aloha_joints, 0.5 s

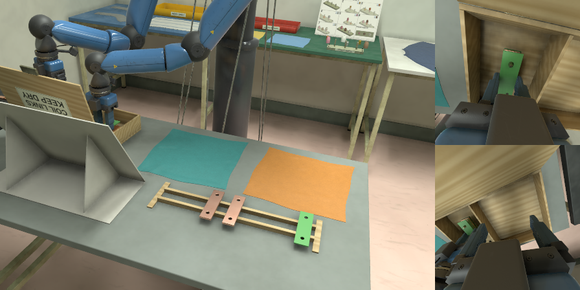R joints 12 16 94 0 -111 -12, 517 -312 145, 0 0 -100, 0 -100 0, 94. L joints -46 29 57 0 -86 59, 443 -156 47, 0 1 -100, 22 -98 -1, 35. Torso joints 766. Base. Camera 1152 815 672, -71 -49 -51, -59 80 5
[-0.800, 0.500, 1.003, -0.007, -1.507, 1.024, 0.37, 0.217, 0.284, 1.646, 0.000, -1.930, -0.217, 1.00, 0.766, 0.000, 0.000, 0.000]

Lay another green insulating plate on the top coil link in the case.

[-0.801, 0.511, 0.935, -0.007, -1.448, 1.025, 0.27, 0.217, 0.284, 1.645, 0.000, -1.929, -0.217, 1.00, 0.766, 0.000, 0.000, 0.000]
